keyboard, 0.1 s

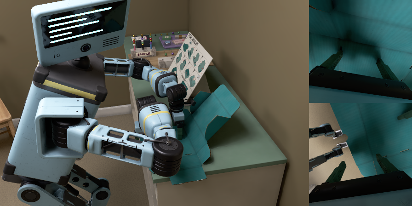R -57 859 1039, 1 100 3, 99 -2 10, 91. L 66 903 1197, 0 100 0, 17 0 -98, 102. Base. Camera 918, -2 53 85, 100 5 0

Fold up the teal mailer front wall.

R> f13 w6 q1
